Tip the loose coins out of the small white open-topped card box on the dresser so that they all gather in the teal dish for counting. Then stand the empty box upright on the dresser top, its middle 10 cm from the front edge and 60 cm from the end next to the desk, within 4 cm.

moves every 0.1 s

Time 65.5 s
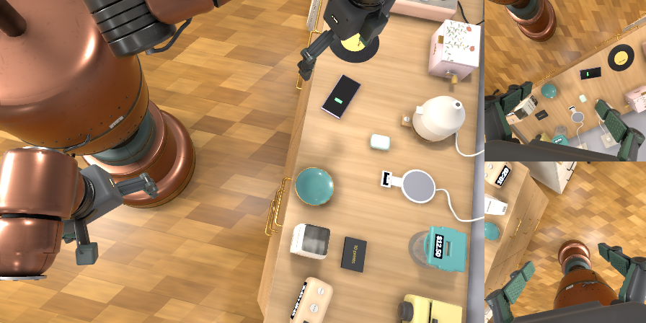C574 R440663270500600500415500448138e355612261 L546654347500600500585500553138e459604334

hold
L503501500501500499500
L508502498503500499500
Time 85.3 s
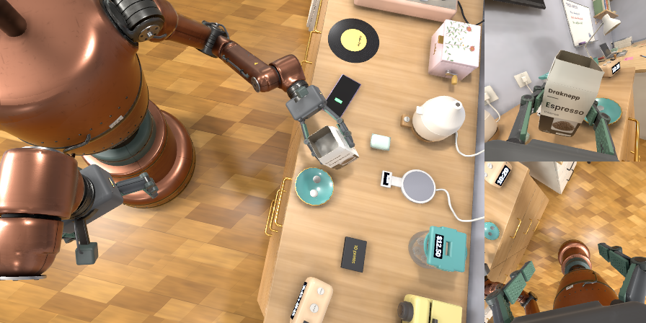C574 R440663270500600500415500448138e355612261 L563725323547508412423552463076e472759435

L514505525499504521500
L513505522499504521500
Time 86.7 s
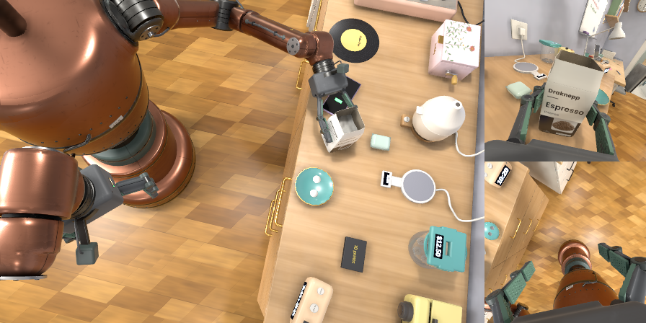C574 R440663270500600500415500448138e355612261 L572737339528526408404500471076e482744448

L499499501500500500538
hold
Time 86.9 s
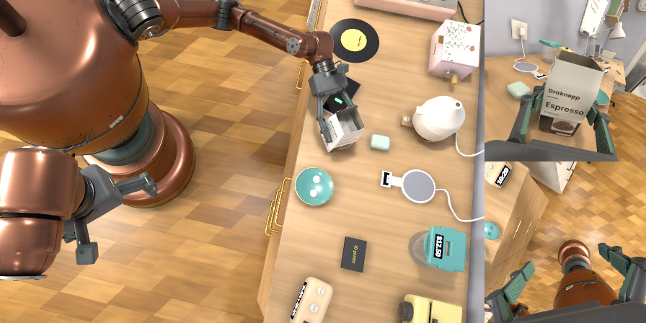C574 R440663270500600500415500448138e355612261 L572736339528526408404500471078e482744448

L499499502
L499499503
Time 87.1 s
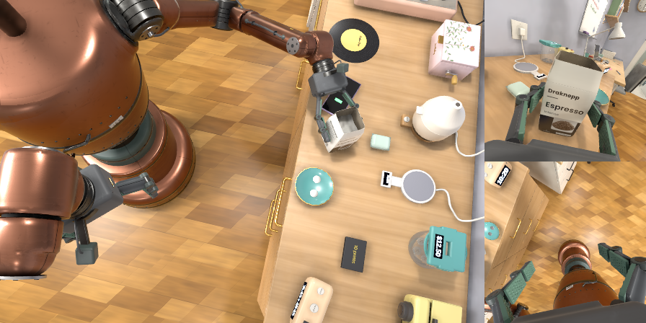C574 R440663270500600500415500448138e355612261 L572736339528526408404500471091e482744448

L497497508
L495495514
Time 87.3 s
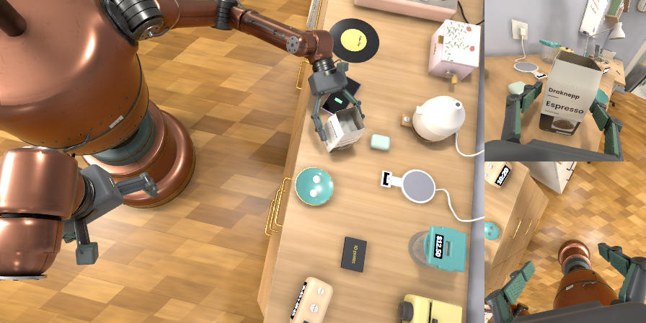C574 R440663270500600500415500448138e355612261 L572736340528526408404500471109e482744449

L492489525
L489484536
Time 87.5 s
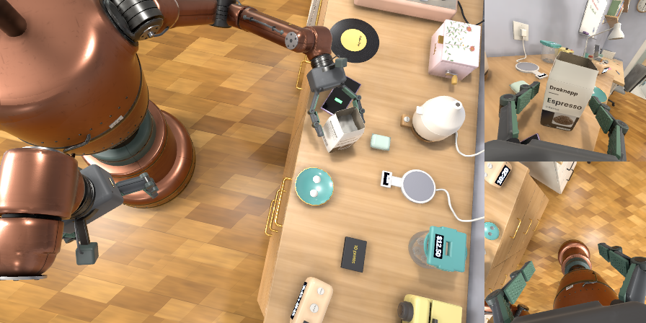C574 R440663270500600500415500448138e355612261 L571735343528526408404500471115e480743451

L486478543
L485475546
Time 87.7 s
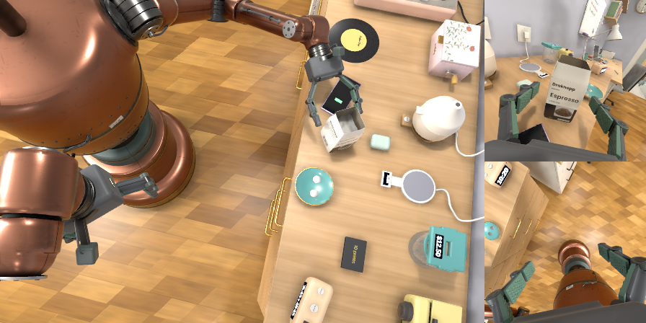C574 R440663270500600500415500448138e355612261 L569731351529526408404500471115e476742456

L486472544
L487471541
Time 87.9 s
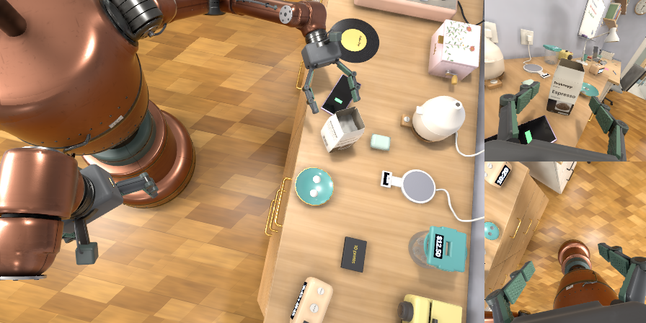C574 R440663270500600500415500448138e355612261 L566727359529526408404500470115e473740460

L490475531
L493482521
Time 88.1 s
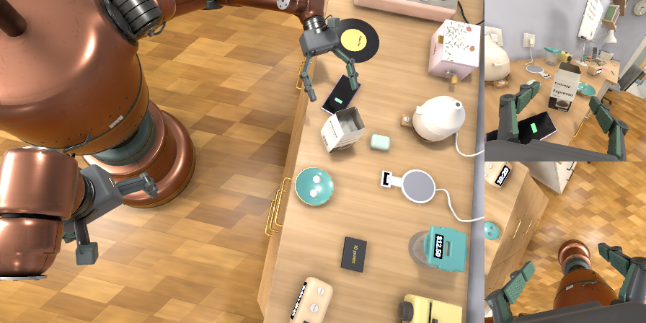C574 R440663270500600500415500448138e355612261 L564722365529526408404500470115e470738463

L497491511
L499496504
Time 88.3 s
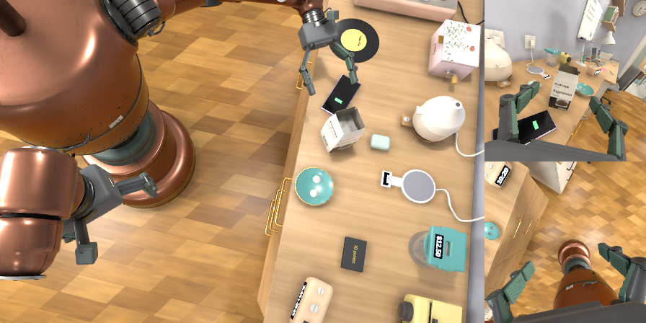C574 R440663270500600500415500448138e355612261 L563720368528526408404500471115e470737465

hold
hold
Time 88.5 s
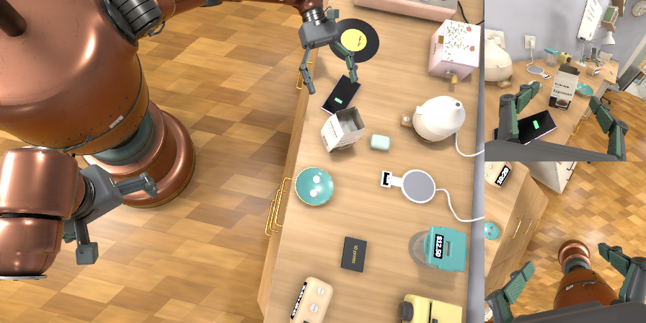C574 R440663270500600500415500448138e355612261 L563719368528526408404500471114e470737465

hold
hold
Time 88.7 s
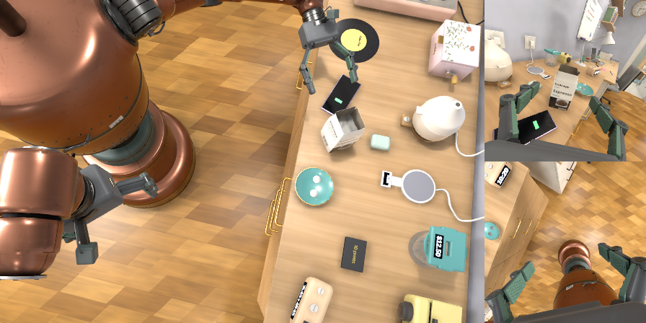C574 R440663270500600500415500448138e355612261 L563719368528526408404500471115e470737465

hold
hold
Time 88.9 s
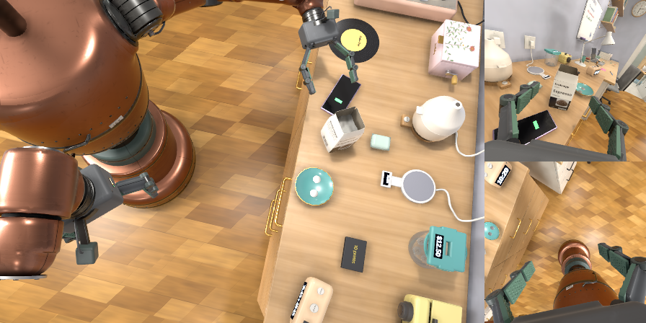C574 R440663271500600500415500448138e355612261 L563719368528526408404500471115e470737465

hold
hold
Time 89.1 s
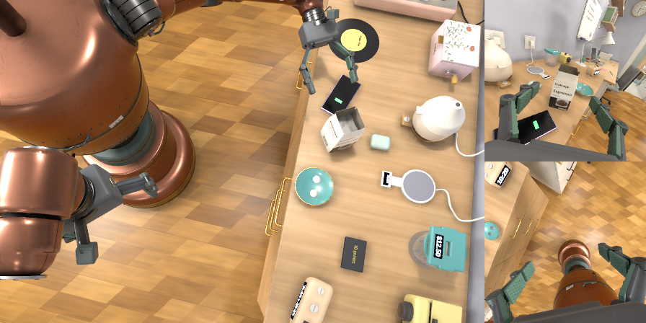C574 R440663271500600500415500448138e355612261 L563719368528526408404500471115e470737465

done
